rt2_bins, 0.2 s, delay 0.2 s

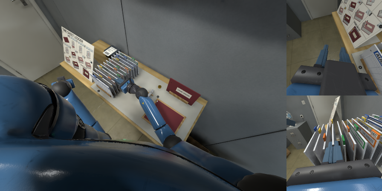R 491 326 154, 37 91 -18, 93 -38 0, 4. L 350 601 203, 47 67 -58, 70 -68 -21, 36. Base. Head 17 60. Camera 95 20 741, 48 14 -86, 29 -96 0

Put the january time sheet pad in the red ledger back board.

0 119 106 149 128 128 128 255 128 128 128 128 128 128 156 128 128 128 128 128
